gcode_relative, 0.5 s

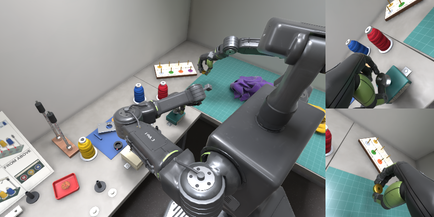R 457 -383 140, -1 0 -100, 99 -12 -1, 17, tips 14 32 124, 24 63 125, 6 64 125, -10 43 56, -22 42 51. L 415 -120 63, 4 6 -100, -99 12 -3, 15, tips 17 -26 107, 17 -67 108, 6 -45 63, -10 -43 56, -22 -42 51. Base. Camera -17 401 782, 49 -49 -73, -69 -72 2

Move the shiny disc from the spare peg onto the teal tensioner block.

T1 G91 G1 X0.0 Y0.0 Z0.0 A0.0 B0.0 C0.0 S2.1
T2 G91 G1 X0.3 Y0.7 Z-8.8 A0.0 B0.0 C0.0 S0.0
T2 M100 (thumb) 0.7 1.3 1.4
T2 M100 (index) -0.6 -2.8 1.9
